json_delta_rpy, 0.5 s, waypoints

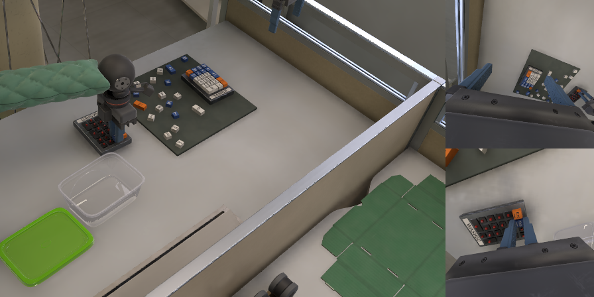R 648 -205 42, 0 0 -100, 98 -19 0, 16. L 821 258 285, 0 0 -100, 0 -100 0, 110. Camera 1389 -927 1088, -35 60 -72, 78 61 13

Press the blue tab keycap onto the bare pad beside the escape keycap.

{"right": {"position": {"x": -0.2, "y": -0.1, "z": 0.6}, "rotation": {"roll": 0.0, "pitch": -0.2, "yaw": 0.3}, "grip": 0.28}, "left": {"position": {"x": -0.9, "y": -0.2, "z": 1.0}, "rotation": {"roll": -0.1, "pitch": 0.0, "yaw": 0.0}}}
